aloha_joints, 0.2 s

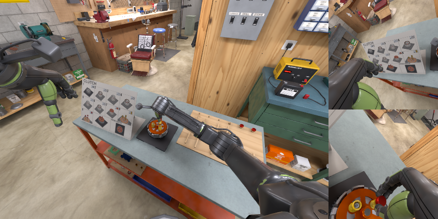R joints 51 16 -52 80 15 -84 59, 611 -104 115, 1 1 -100, 97 -26 1, 13, tips 15 33 124, 24 59 126, 6 63 126, -10 40 58, -21 40 53. L joints 103 53 -66 122 81 -102 65, 424 194 426, 0 0 -100, -100 0 0, 96, tips 15 12 123, 21 -106 124, 4 -106 125, -13 -107 122, -28 -104 102. Torso joints 461. Base. Camera 107 -18 656, 72 -17 -68, -22 -97 0
[1.804, 0.923, -1.144, 2.129, 1.410, -1.772, 1.139, 1.00, 0.015, 0.012, 0.123, 0.021, -0.106, 0.124, 0.004, -0.106, 0.125, -0.013, -0.107, 0.122, -0.028, -0.104, 0.102, 0.892, 0.275, -0.902, 1.395, 0.268, -1.458, 1.030, 0.14, 0.015, 0.033, 0.124, 0.024, 0.059, 0.126, 0.006, 0.063, 0.126, -0.010, 0.040, 0.058, -0.021, 0.040, 0.053, 0.461, 0.000, 0.000, 0.000]

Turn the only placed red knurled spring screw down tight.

[1.802, 0.925, -1.145, 2.133, 1.408, -1.770, 1.141, 1.00, 0.015, 0.012, 0.123, 0.021, -0.106, 0.124, 0.004, -0.106, 0.125, -0.013, -0.107, 0.122, -0.028, -0.104, 0.102, 0.940, 0.104, -0.888, 1.197, 0.099, -1.714, 1.403, 0.00, 0.017, 0.050, 0.118, 0.022, 0.047, 0.122, 0.006, 0.049, 0.120, -0.010, 0.041, 0.057, -0.021, 0.040, 0.052, 0.462, 0.000, 0.000, 0.000]
